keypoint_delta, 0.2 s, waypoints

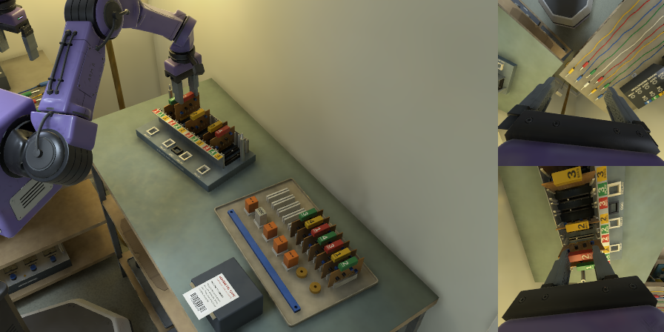R -176 872 1201, 0 100 0, -72 0 -70, 43. L -628 752 1238, 0 100 0, -92 0 40, 94. Base. Camera 1018, 0 69 72, 100 0 0

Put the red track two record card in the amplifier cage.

R499521499492500491511501509 L500500500 B500500500
